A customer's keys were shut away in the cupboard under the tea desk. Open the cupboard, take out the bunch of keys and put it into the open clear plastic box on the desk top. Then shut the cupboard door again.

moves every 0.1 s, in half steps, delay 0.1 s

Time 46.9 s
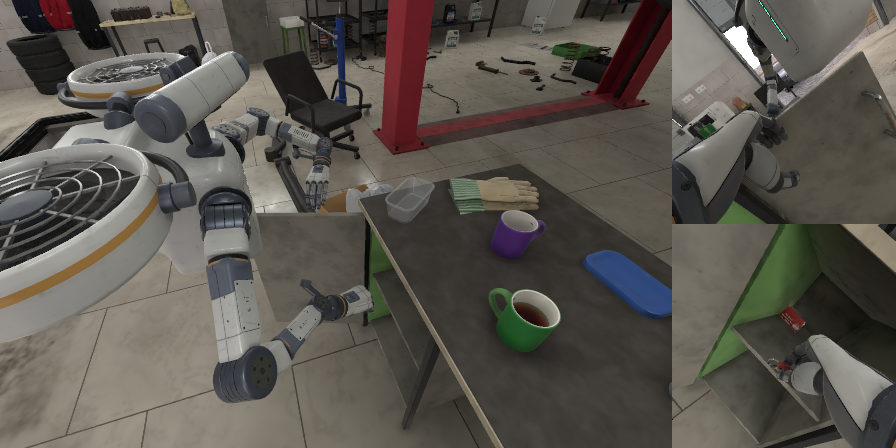C542 R512702378524595517579470554000t517553623i516569625m506545563r490543556l478541551e456632302 L473662456493587451513550586050t515486624i521421625m504421625r488420622l473418609e424611514

R500456500e500458500 L500456500e500458500
R500448500e504450497 L500446500e498454500
R500450500e504452497 L500450500e498454500
R500456500e500458500 L500456500e500458500
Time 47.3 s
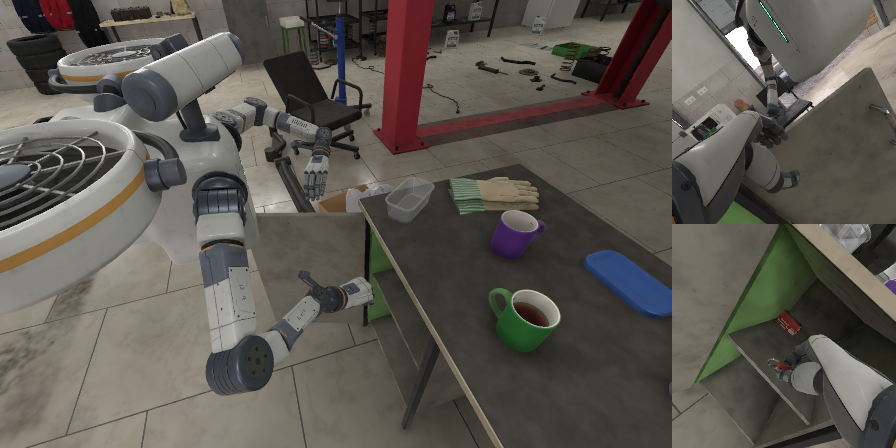C542 R512691378524595517579470554000t517553623i516569625m506545563r490543556l478541551e456620302 L473650456493587451513550586050t515486624i521421625m504421625r488420622l473418609e424599514

R500458500e500460500 L500460500e500458500
R500458500e500460500 L500460500e500460500
R500460500e500460500 L500460500e500462500
R500460500e500460500 L500460500e500460500
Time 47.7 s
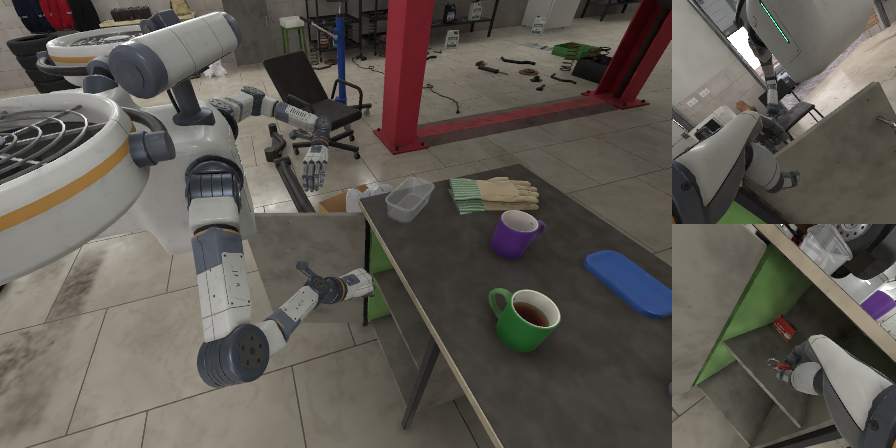C542 R512683378524595517579470554000t517553623i516569625m506545563r490543556l478541551e456613302 L473642456493587451513550586050t515486624i521421625m504421625r488420622l473418609e424593514

R500462500e500462500 L500462500e500460500
R500464500e500464500 L500464500e500462500
R500464500e500464500 L500464500e500464500
R500464500e500464500 L500464500e500464500
